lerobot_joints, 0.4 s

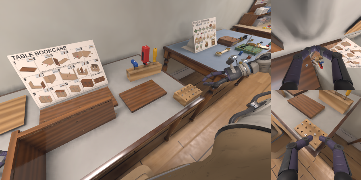R joints 15 107 -79 65 47 65 -173, 282 -628 122, 57 51 -64, 67 -75 0, 16, tips 0 -16 146, 0 16 146. L joints 77 71 -92 96 -33 20 -57, 461 315 42, 38 -64 -67, 92 20 34, 0, tips 0 7 144, 0 -4 146. Torso joints 415. Base. Head -32 44. Camera 97 -44 508, 61 -38 -70, -53 -85 0
{"right_j1.pos": 15.0, "right_j2.pos": 106.7, "right_j3.pos": -79.0, "right_j4.pos": 65.4, "right_j5.pos": 46.7, "right_j6.pos": 64.8, "right_j7.pos": -173.2, "right_grip.pos": 13, "right_thumb_x.pos": 0.0, "right_thumb_y.pos": -16.5, "right_thumb_z.pos": 145.8, "right_index_x.pos": 0.0, "right_index_y.pos": 16.3, "right_index_z.pos": 146.4, "left_j1.pos": 77.1, "left_j2.pos": 70.9, "left_j3.pos": -92.4, "left_j4.pos": 95.6, "left_j5.pos": -33.0, "left_j6.pos": 20.4, "left_j7.pos": -57.3, "left_grip.pos": 0, "left_thumb_x.pos": 0.0, "left_thumb_y.pos": 6.6, "left_thumb_z.pos": 143.7, "left_index_x.pos": 0.0, "left_index_y.pos": -4.3, "left_index_z.pos": 145.8, "t1.pos": 415.1, "forward.pos": 0.0, "left.pos": 0.0, "turn_left.pos": 0.0, "pan.pos": -32.0, "tilt.pos": 44.0}

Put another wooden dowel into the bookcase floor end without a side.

{"right_j1.pos": 10.7, "right_j2.pos": 101.8, "right_j3.pos": -78.1, "right_j4.pos": 61.9, "right_j5.pos": 49.4, "right_j6.pos": 62.6, "right_j7.pos": -173.5, "right_grip.pos": 13, "right_thumb_x.pos": 0.0, "right_thumb_y.pos": -17.1, "right_thumb_z.pos": 145.8, "right_index_x.pos": 0.0, "right_index_y.pos": 16.7, "right_index_z.pos": 146.7, "left_j1.pos": 77.1, "left_j2.pos": 70.9, "left_j3.pos": -92.4, "left_j4.pos": 95.6, "left_j5.pos": -33.0, "left_j6.pos": 20.4, "left_j7.pos": -57.3, "left_grip.pos": 0, "left_thumb_x.pos": 0.0, "left_thumb_y.pos": 7.6, "left_thumb_z.pos": 143.7, "left_index_x.pos": 0.0, "left_index_y.pos": -3.4, "left_index_z.pos": 144.9, "t1.pos": 415.0, "forward.pos": 0.2, "left.pos": -0.1, "turn_left.pos": 0.0, "pan.pos": -32.0, "tilt.pos": 44.0}
